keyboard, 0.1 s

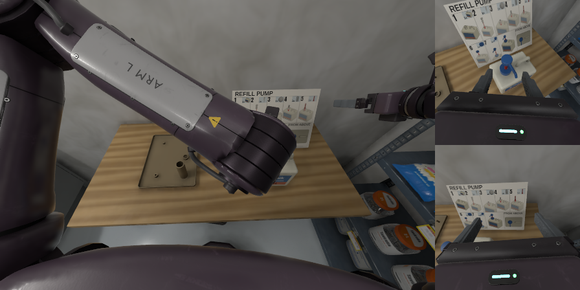R 418 270 381, -10 57 81, 99 0 12, 110. L 137 345 266, 40 65 65, 85 0 -52, 60. Base. Camera 1512, 0 78 62, 100 0 0

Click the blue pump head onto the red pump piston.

esc
